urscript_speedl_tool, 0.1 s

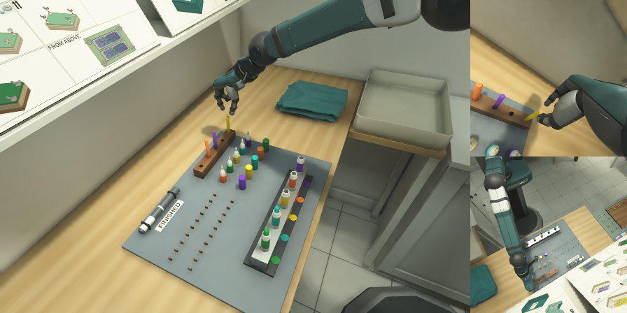R -42 452 697, -2 100 2, -76 -3 65, 11, tips 15 29 125, 15 65 126, 7 44 74. Camera 1383, -3 68 73, 100 4 0

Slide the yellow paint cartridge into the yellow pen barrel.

speedl(in_tool([0.002, -0.008, 0.073, 0.00, 0.00, 0.00]), a=5)
rq_move(224)
set_thumb([0.000, 0.000, 0.000])
set_index([0.000, 0.000, 0.000])
set_middle([0.000, 0.000, 0.000])
